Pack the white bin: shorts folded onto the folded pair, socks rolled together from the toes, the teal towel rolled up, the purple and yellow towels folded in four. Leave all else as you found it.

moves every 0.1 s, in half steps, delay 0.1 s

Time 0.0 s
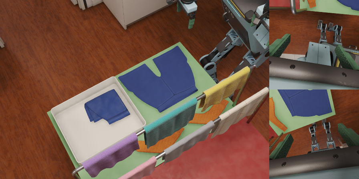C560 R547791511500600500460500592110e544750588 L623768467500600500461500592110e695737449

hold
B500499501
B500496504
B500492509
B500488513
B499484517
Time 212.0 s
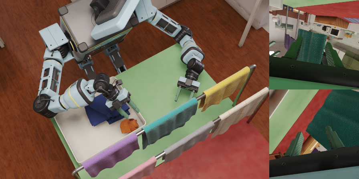C560 R483829401562568462577437513055e379822411 L543858430461521410592500460055e555871552

R508546512566534484500e493514501
R505544513569538487500e493514501
R507540514573540489500e497514501
R507536514575542490500e499518502
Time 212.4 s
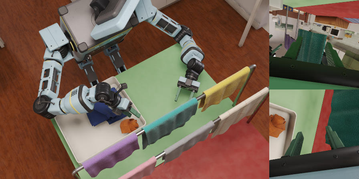C560 R485839403563576484565436459055e378825411 L543858430461521410592500460055e555871552

R507532514578546491500e495516502
R508526512579550494500e495512502
R507524510580550497500e495514502
R507520508582550498500e495516502
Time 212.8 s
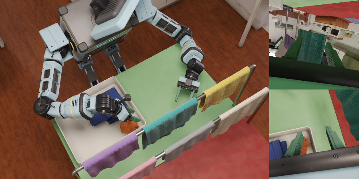C560 R487846406566575507538475411055e377829411 L543858430461521410592500460055e555871552

R507516503583552500500e495516502
R507514499584552503500e495516502
R509510495585552505500e494516504
R507506490584552507500e494516504
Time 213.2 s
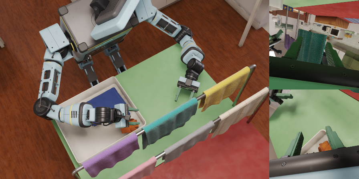C560 R488850406572564526500537407055e376832412 L543858430461521410592500460055e555871552

R507502484584550507500e494516504
R507502479584548507500e494516504
R505502474584546509500e494514504
R503502469582544508500e492514503
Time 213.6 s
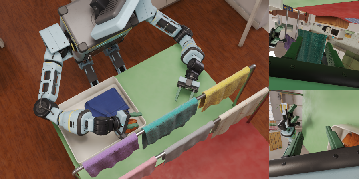C560 R490850402581548535469584455055e375835413 L543858430461521410592500460055e555871552

R502502466579542509500e495512502
R501502463579540509500e497514503
R500502461576536506500e496514505
R499506458574534507500e496512505
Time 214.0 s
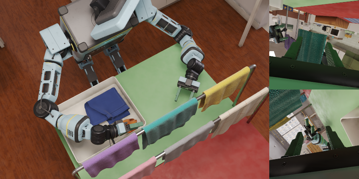C560 R490851395589532533459588523055e374838413 L543858430461521410592500460055e555871552

R497506457569532507500e494510504
R495506458566530505500e494512504
R493506457562528504500e494512504
R492506459556524501500e495508502
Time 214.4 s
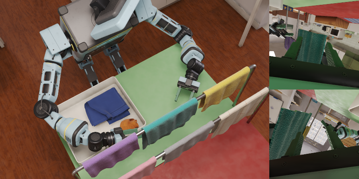C560 R489852385595520525467561573055e373841414 L543858430461521410592500460055e555871552

R491510461552522501500
R490508463548520502500
R491508467542518499500
R492508470538516499500
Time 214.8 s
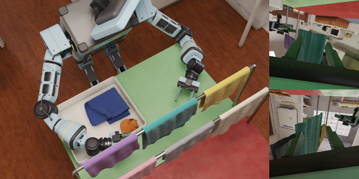C560 R487854377598513516481527594055e372843414 L543858430461521410592500460055e555871552

R492508474530512501500
R494504480524510500500
R494504484520508500500
R496504489513506499500
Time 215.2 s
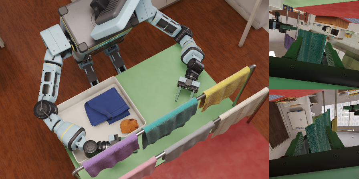C560 R485856371599510510489505599055e371844415 L543858430461521410592500460055e555871552

R498504495507504499500
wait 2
R500500500
L498500499
L495502498499504502500
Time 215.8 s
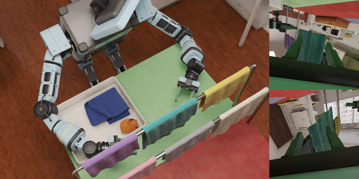C560 R485856370599509508492500600055e371845415 L543858430461521410592500460055e555871552

L488502492499508502500e504492491
L483504488499510502500e510482487
L482504486499514502500e512478483
L481506483500516504500e513476480
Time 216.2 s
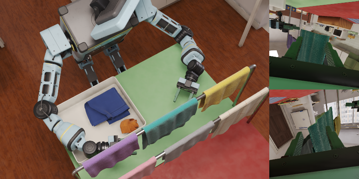C560 R485856370599509508492500600055e371844415 L541858428457520412590500456055e556869550

L484504482498514504500e516472479
L489504482498514504500e516468479
L496502480498512505500e517464477
L505500480496508505500e517464477
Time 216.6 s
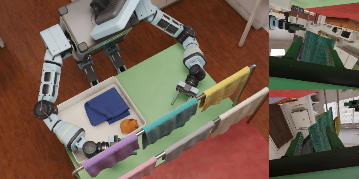C560 R485856370599509508492500600055e371844415 L537859424446518418584503446055e559863545

L515498481495506502500e518462480
L526496481495502502500e517460481
L534496482495498502500e514462484
L538494484495496502500e512464488
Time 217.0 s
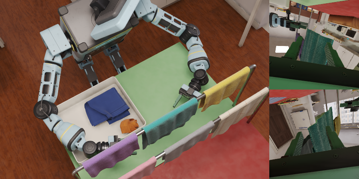C560 R485857370599509508492500600055e371845415 L540859420442513420581503442055e562855541

L540492485496494500500e510468487
L541492488496492498500e509472491
L535492490496492498500e507476494
L527494493498494499500e506482496
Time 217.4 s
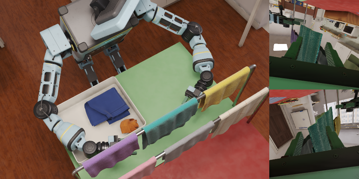C560 R485856370599509508492500600055e371844415 L549857417446510417584501445055e565848538

L519496497498496499500e503490497
L509498500e502496501
Le500498500
hold
